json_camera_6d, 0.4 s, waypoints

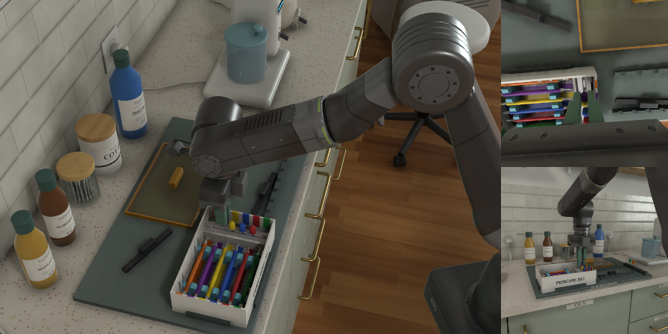R -52 91 1236, 1 72 70, 26 -68 69, 10. Base. Camera 1007, 0 -71 -70
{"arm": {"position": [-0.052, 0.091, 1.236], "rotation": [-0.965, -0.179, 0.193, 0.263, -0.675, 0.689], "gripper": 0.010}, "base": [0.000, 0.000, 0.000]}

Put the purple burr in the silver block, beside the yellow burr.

{"arm": {"position": [-0.052, 0.096, 1.240], "rotation": [-0.965, -0.180, 0.193, 0.263, -0.692, 0.672], "gripper": 0.000}, "base": [0.000, 0.000, 0.000]}
